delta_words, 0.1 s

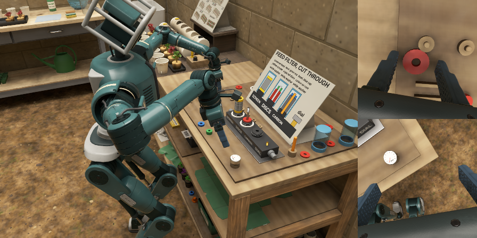R 125 595 804, 34 94 -1, -2 0 -100, 110. L 190 799 1509, 16 99 4, 20 1 -98, 53. Base. Camera 834, -2 55 83, 100 4 0

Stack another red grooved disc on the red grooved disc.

L right 1 down 8 away 1 tipaway 0 B500500500
